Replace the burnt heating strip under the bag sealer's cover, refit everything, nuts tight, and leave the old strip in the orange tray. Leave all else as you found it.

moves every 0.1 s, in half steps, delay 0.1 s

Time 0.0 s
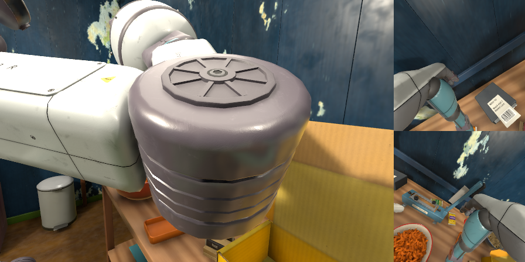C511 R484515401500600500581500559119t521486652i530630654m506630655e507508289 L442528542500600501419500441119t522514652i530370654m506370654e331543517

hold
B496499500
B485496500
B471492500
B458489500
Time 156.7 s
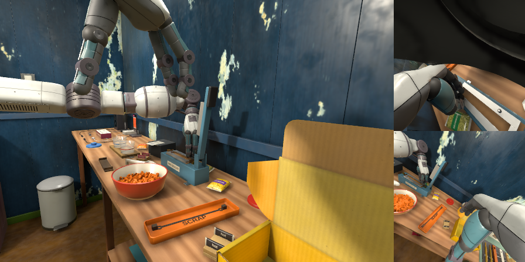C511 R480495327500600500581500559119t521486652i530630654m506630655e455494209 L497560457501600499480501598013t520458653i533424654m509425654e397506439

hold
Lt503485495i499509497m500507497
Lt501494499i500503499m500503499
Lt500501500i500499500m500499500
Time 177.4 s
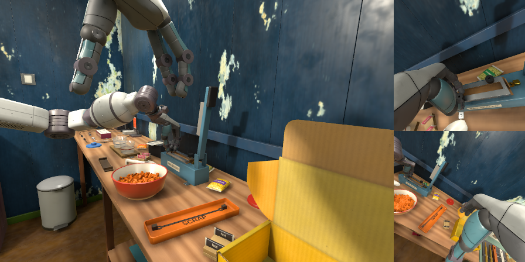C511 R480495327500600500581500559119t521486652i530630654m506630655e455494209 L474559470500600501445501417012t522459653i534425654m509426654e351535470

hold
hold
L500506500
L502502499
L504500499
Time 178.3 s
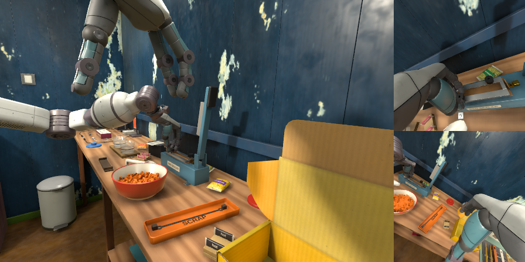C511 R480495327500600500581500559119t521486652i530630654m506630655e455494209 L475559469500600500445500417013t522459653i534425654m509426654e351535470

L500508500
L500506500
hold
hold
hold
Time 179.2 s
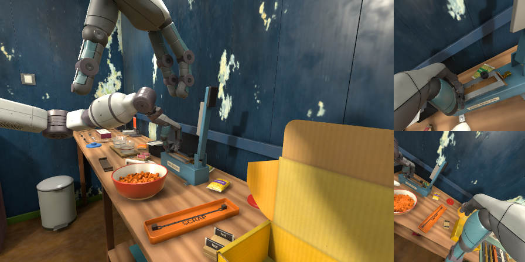C511 R480495327500600500581500559119t521486652i530630654m506630655e455494209 L475560470500600501419500441013t522459653i534425654m509426654e344535474

L497502500499596498500
L497502500497592500500e471456525
L497502500497588500500e487436526
L498502501497584500500e506442515
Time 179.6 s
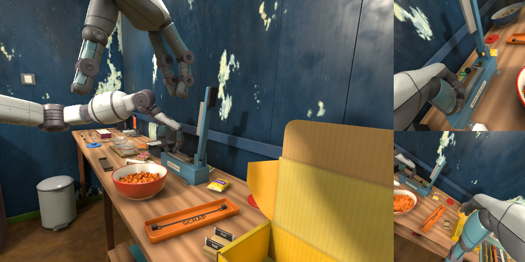C511 R480495327500600500581500559119t521486652i530630654m506630655e455494209 L475560470500600501400499505012t521458653i534425654m509425654e338525479

L497502502497580500500
L498502501497582500500
L498502501498584501500e563496475
L497502500498586501500
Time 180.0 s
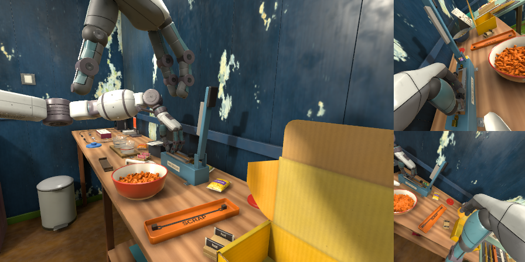C511 R480495327500600500581500559119t521486652i530630654m506630655e455494209 L475560470501600501421500561012t522458653i534424654m509425654e347522477

L497502500500592503500
L498502501501594502500
L497502500501584502500e601460446
L496502501501564502500
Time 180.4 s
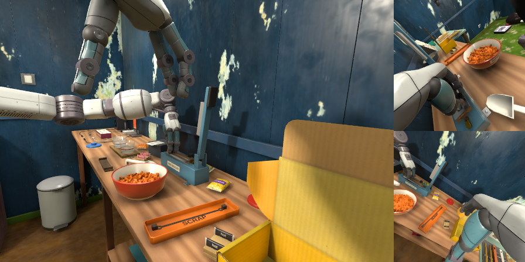C511 R480495327500600500581500559119t521486652i530630654m506630655e455494209 L475560471502600499473501596012t521458652i534425654m509425654e367517467

L496502501501536504500
hold
L496502501502502503500
hold
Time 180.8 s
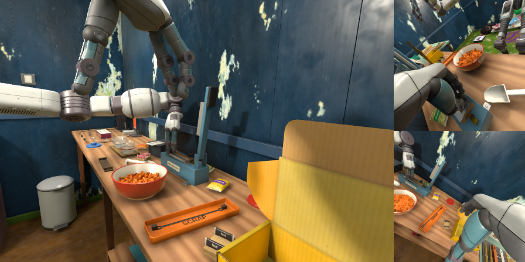C511 R480495327500600500581500559119t521486652i530630654m506630655e455494209 L475560471501600499489501599012t521458653i534425654m509425654e374514462

Lt503487496i498507497m500507497
Lt501496499i499502499m500502499
Lt500501500i500499500m500499500
hold
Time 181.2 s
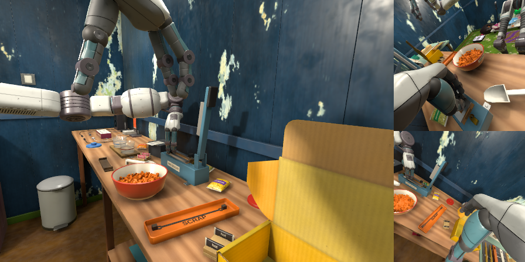C511 R480495327500600500581500559119t521486652i530630654m506630655e455494209 L475560470501600500489501599015t520460653i534424654m509424654e374514462

Li500499500m500499500
Lt501500500i500499500m500499500
Lt501503500i500497500m500497500
Lt501508500i500492500m500492500
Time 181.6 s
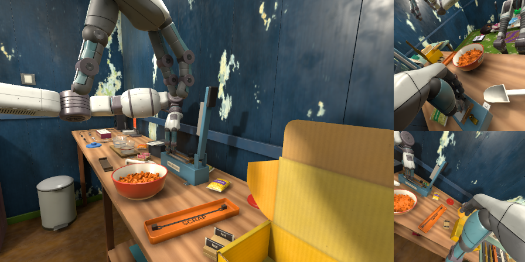C511 R480495327500600500581500559119t521486652i530630654m506630655e455494209 L475560471501600500489501599018t520461653i534422654m509423654e373514462

L496500501i500493500m500491500
Li500497500
Lt500501500m500499500
Lm500502500
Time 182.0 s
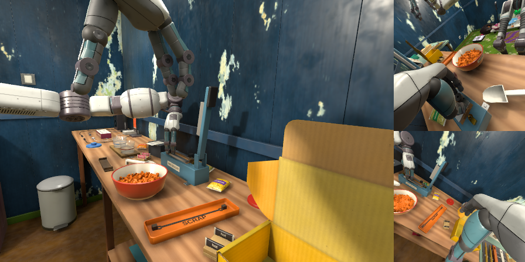C511 R480495327500600500581500559119t521486652i530630654m506630655e455494209 L474560471500600500489500599032t521468653i534416654m509414654e373514463

L502500496
L504498485
L508498477500492500500
L521498485500458500500
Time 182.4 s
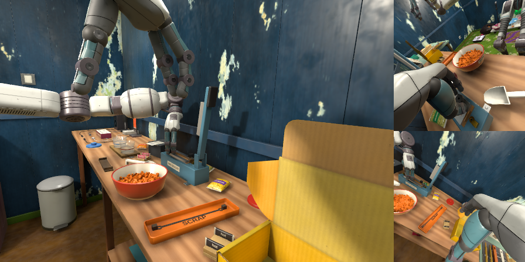C511 R480495327500600500581500559119t521486652i530630654m506630655e455494209 L475560468500600500487500599033t521470653i534417654m509416654e372515463

L534498496500424500500t500498500e444522535
L537500501499408498500t500495500e432522543
L535498497499406498500t500494500
L528498498499410498500t501493499
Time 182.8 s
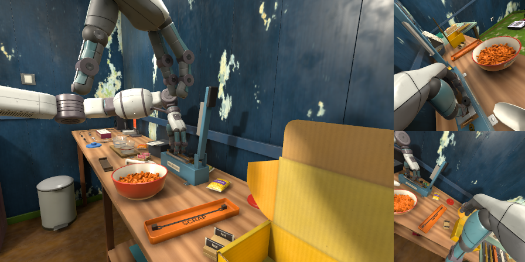C511 R480495327500600500581500559119t521486652i530630654m506630655e455494209 L482560468499600501433498574036t519473654i534417654m509416654e361518470

L521500495498414497500t503492499
L513500494499418496500t506492499
L505498494500420497500t508495500e454516518
L497500495500418497500t509499500e466546504
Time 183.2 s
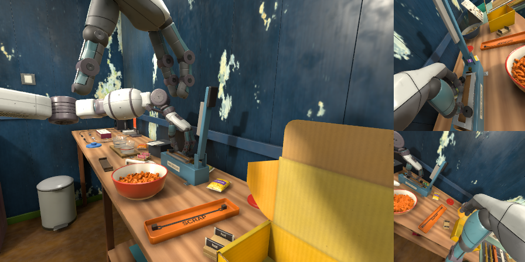C511 R480495327500600500581500559119t521486652i530630654m506630655e455494209 L486559468499600500403499523024t519461652i534417654m509416654e351520475

L490502502500416497500t506503501e479574488
L482504510500412497500t503505501e488568484
L477502516500408500500t500506501
L471502518501406502500t498507501
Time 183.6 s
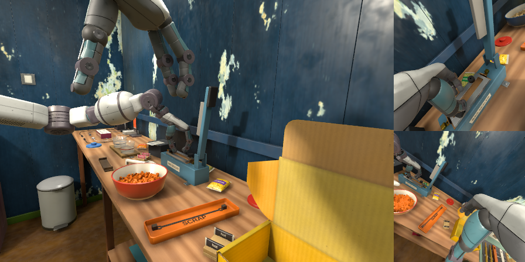C511 R480495327500600500581500559119t521486652i530630654m506630655e455494209 L483560469500600499408500460025t527462652i534417654m509416654e348532473

L468502520503404500500t496507501
L465502517504416502500t493507501
L472502502502452503500t492505501e513502494
L480504489501484502500t492501500
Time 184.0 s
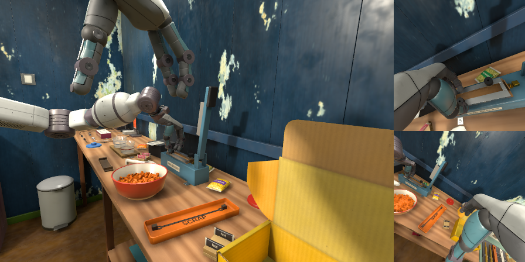C511 R480495327500600500581500559119t521486652i530630654m506630655e455494209 L476560471501600499444500417034t523471654i534417654m509416654e351535470

Lt497498500
L498500494t500497499
hold
L502500499
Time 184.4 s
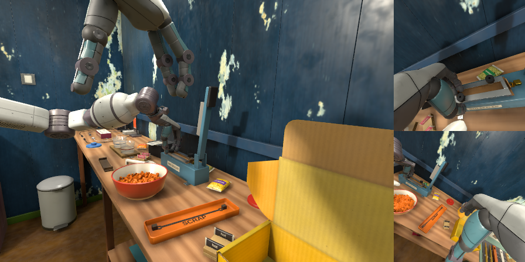C511 R480495327500600500581500559119t521486652i530630654m506630655e455494209 L475560470500600500445500417031t520468653i534417654m509416654e351535471

Lt501499500
hold
L505500507
L512498516
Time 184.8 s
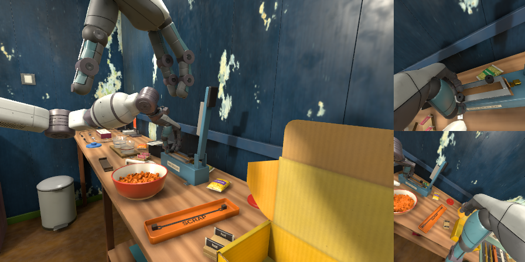C511 R480495327500600500581500559119t521486652i530630654m506630655e455494209 L475560470500600500444500417031t521468653i534417654m509416654e351535471

L508498521
L497500520
L491500521
L494500523t500493499
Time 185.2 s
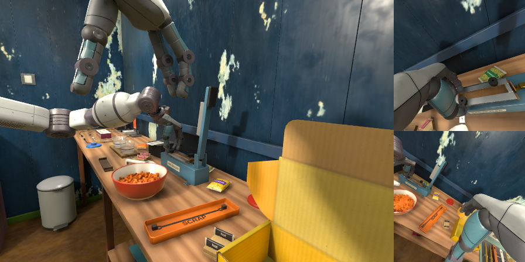C511 R480495327500600500581500559119t521486652i530630654m506630655e455494209 L475560474500600500444500417036t521473654i534417654m509416654e350534471

L500502524t500492499
L506502525t501490499
L512502521t503490499
L518500515t504492499
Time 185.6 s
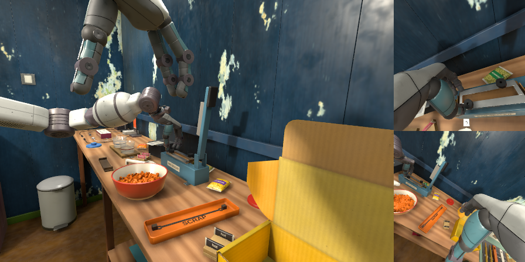C511 R480495327500600500581500559119t521486652i530630654m506630655e455494209 L476560479500600500444500417031t518468653i534417654m509417654e350534471

L520500508
L521500502t504497499
L521502495t504499500e518490495
L520502491t503502500e517492493
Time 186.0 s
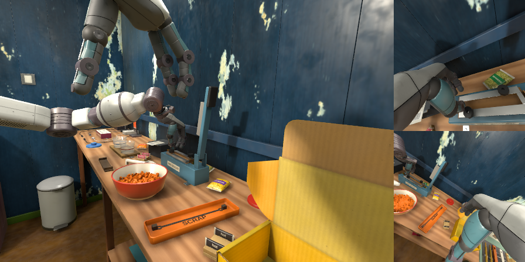C511 R480495327500600500581500559119t521486652i530630654m506630655e455494209 L481560479500600500444500417024t522461652i534417654m509417654e354532470

L515500487t502504501
L511500480t500505501
L504500478t500506501
L498500480t499507501
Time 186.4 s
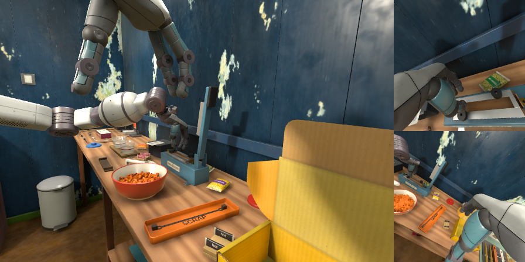C511 R480495327500600500581500559119t521486652i530630654m506630655e455494209 L483560476500600500444500417024t524461652i534417654m509417654e357532468

L491500480t498509502
L485500482t496510502
L481502487t495510501
L478502493t494509501
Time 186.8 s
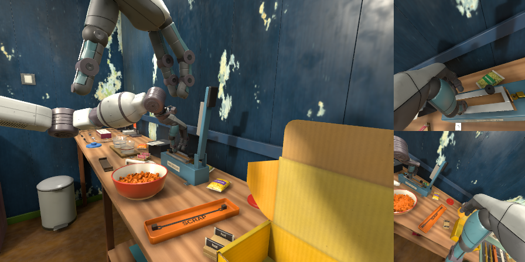C511 R480495327500600500581500559119t521486652i530630654m506630655e455494209 L481560472501600500444500417029t526467653i534417654m509417654e356533468

L476502500t492507501
L475502506
L478504501t493500500
L480502489t495497499
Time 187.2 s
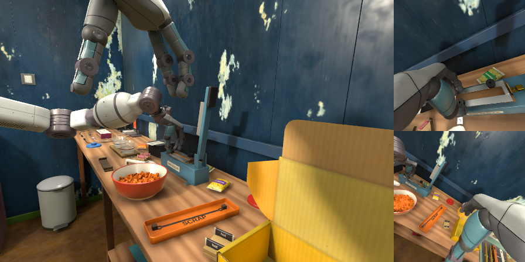C511 R480495327500600500581500559119t521486652i530630654m506630655e455494209 L477560472500600500445500417037t520474654i534417654m509417654e352535470

L487502485t498496499
L494500492t503495499
hold
Lt503498500
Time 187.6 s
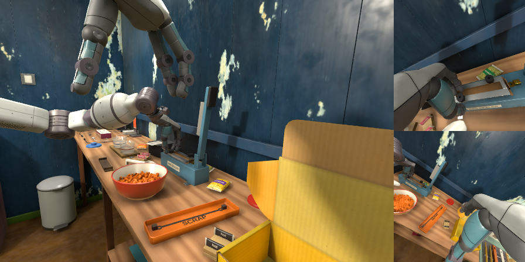C511 R480495327500600500581500559119t521486652i530630654m506630655e455494209 L475560470500600500444500417032t520469653i534417654m509417654e351535470

Li500499500
Lt501496500i500503500m500504500
Lt501493500i500506500m500507500
Lt500490500i500510500m500510500
Lt500490500i500510500m500505500
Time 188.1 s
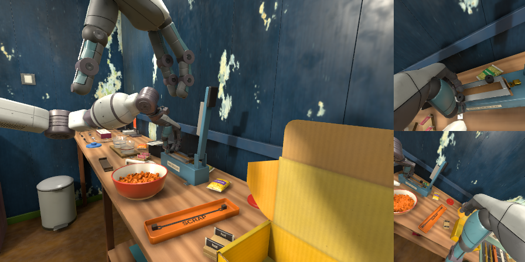C511 R480495327500600500581500559119t521486652i530630654m506630655e455494209 L475560470500600500444500417022t521463653i534421654m509422654e351535470

Lt500502500i500504500m500505500
Lt501491497i499503499m500504498
Lt502478492i498508496m499510495
Lt504467487i497513494m499514493
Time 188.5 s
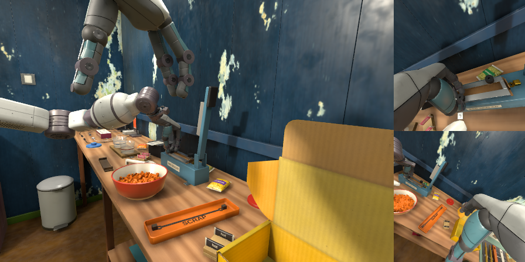C511 R480495327500600500581500559119t521486652i530630654m506630655e455494209 L475560470500600500444500417016t521462653i534425655m509426654e351535470

Lt504466486i497515494m499514493
hold
L501498502500518500500t504467487e485492510
L501498502500544500500
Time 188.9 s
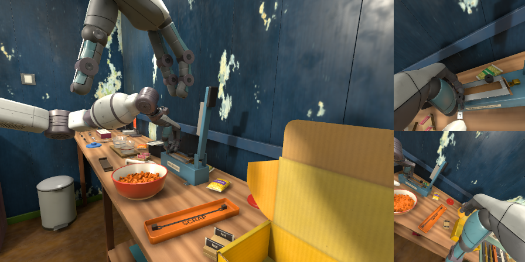C511 R480495327500600500581500559119t521486652i530630654m506630655e455494209 L475560470500600500443500418013t521459652i533425654m509427654e350535471

L500498503500572500500
L500498503500592500500e445482529
L500498503499596498500e450472530
L500498503498594497500e465460527
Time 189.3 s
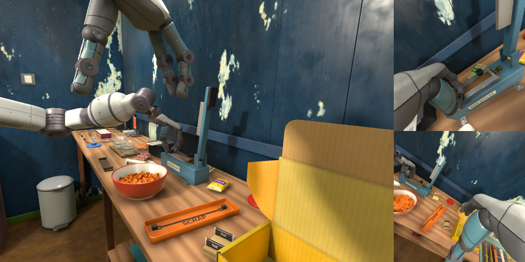C511 R480495327500600500581500559119t521486652i530630654m506630655e455494209 L475560470499600501409499460013t521459653i533425654m508427654e340531476

L500498500498590497500e481440525
L498498501499584498500e500438517
L500498503499580498500e521464502
L501498502497582500500
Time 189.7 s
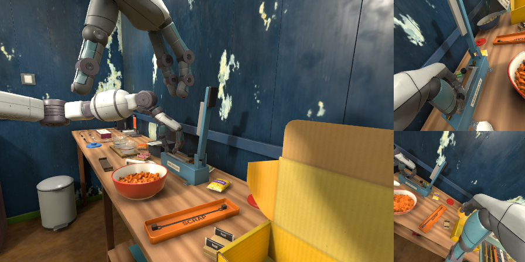C511 R480495327500600500581500559119t521486652i530630654m506630655e455494209 L475560470500600501403499522013t521459652i533424654m508426654e340521480

L500498500497584500500
L500498500498586501500
L500498500500590500500t505469487i498517493m499515493
L499498498500594500500e605466451
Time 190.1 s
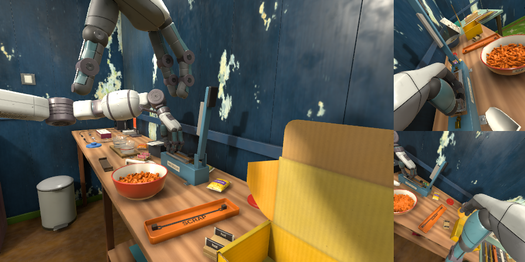C511 R480495327500600500581500559119t521486652i530630654m506630655e455494209 L475560471500600500434500575013t521458652i533424654m508426654e355521473

L499498498501586502500
L499498498502572503500
L499496498502546503500
hold
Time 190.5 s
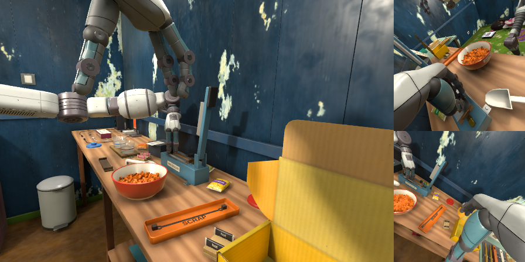C511 R480495327500600500581500559119t521486652i530630654m506630655e455494209 L475560470501600499486501599012t520459652i534425654m508427654e373514462

hold
hold
Lt504473490i497514496m500512495
Lt502488497i499506499m500505498
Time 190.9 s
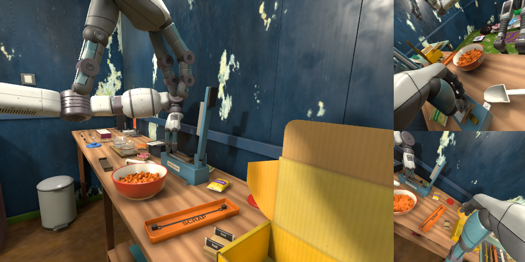C511 R480495327500600500581500559119t521486652i530630654m506630655e455494209 L475560470500600499489501599012t521459653i534425654m508427654e374513462

Lt500501500i500500499m500500499
Li500499500m500500499
L496500501i500499499m500500499
Lt501499500i500499500m500499500
Lt501501500i500498500m500498500
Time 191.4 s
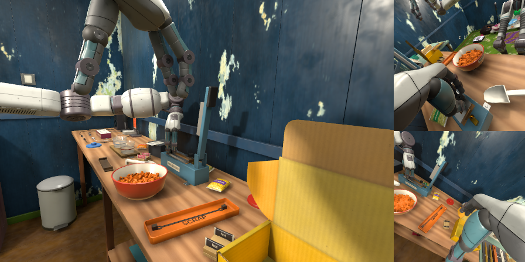C511 R480495327500600500581500559119t521486652i530630654m506630655e455494209 L475560470500600499490501599017t520462653i534424654m508425654e374513462

Lt501505499i500494500m500493500
Lt501507499i500493500m501491500
Lt501505500m501492500
Lt500502501i499498501m501497501
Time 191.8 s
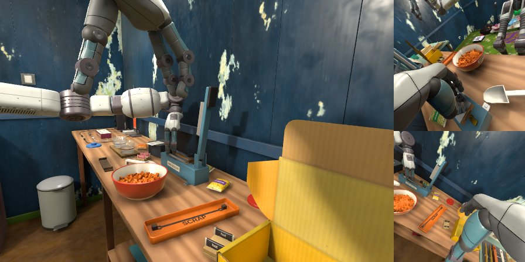C511 R480495327500600500581500559119t521486652i530630654m506630655e455494209 L475560470500600500489500599031t521468652i534417654m508416654e374513462

Lm501500501
hold
Lt500499500m500501500
hold
L500500500500480500500
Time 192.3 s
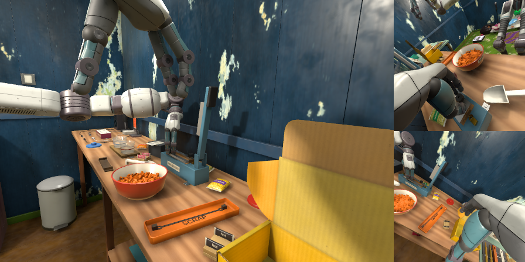C511 R480495327500600500581500559119t521486652i530630654m506630655e455494209 L475560470500600500489500599031t521468653i533416655m509416655e374513462

L500500500500456500500
L497500502500430500500e411530555
L498498501499412498500
L498498501500408497500
